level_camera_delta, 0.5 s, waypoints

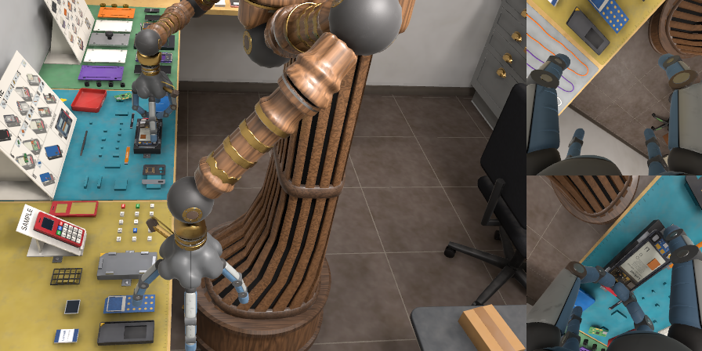R -282 1054 1524, 4 100 1, -99 4 -10, 3, tips 0 -12 163, 118 0 176, 0 11 163, -116 0 177. L -72 917 677, 0 100 0, -9 0 100, 195, tips 0 110 179, 110 0 179, 0 -110 179, -110 0 179. Base. Camera 1937, 6 64 76, 100 -9 0

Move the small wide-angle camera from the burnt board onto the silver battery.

R498499497500500500497t500505496i498500501m500491494r500500500 L500500500500500500500 B500500500
